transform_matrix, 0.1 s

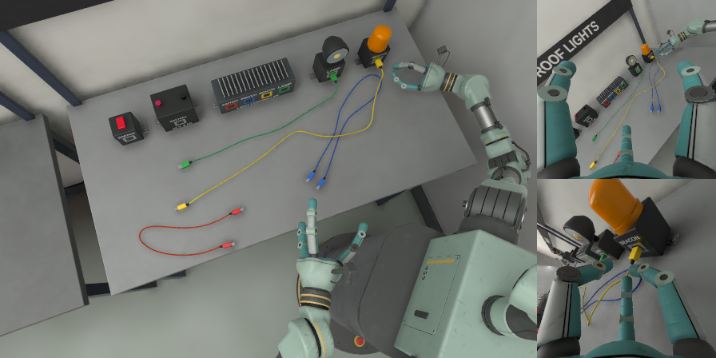R 318 -676 64, 97 1 -24, -23 -22 -95, 20, tips 0 -30 146, 10 6 147, -11 6 147. L 367 -41 362, 24 -95 -20, -97 -24 -1, 142, tips 0 82 147, 71 -41 147, -71 -41 147. Base. Camera 445 114 1129, 9 -24 -97, -90 -43 2
right matrix: 0.066 -0.232 0.970 0.318 -0.976 -0.219 0.014 -0.676 0.209 -0.948 -0.241 0.064; gripper: 0.020; thumb: 0.000 -0.030 0.146; index: 0.010 0.006 0.147; middle: -0.011 0.006 0.147
left matrix: 0.040 -0.971 0.236 0.367 -0.192 -0.240 -0.952 -0.041 0.981 -0.007 -0.196 0.362; gripper: 0.142; thumb: 0.000 0.082 0.147; index: 0.071 -0.041 0.147; middle: -0.071 -0.041 0.147
base: 0.000 0.000 0.000

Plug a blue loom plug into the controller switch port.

right matrix: 0.187 -0.225 0.956 0.312 -0.916 -0.392 0.087 -0.657 0.355 -0.892 -0.279 0.086; gripper: 0.021
left matrix: 0.040 -0.971 0.237 0.368 -0.192 -0.240 -0.952 -0.041 0.981 -0.007 -0.196 0.362
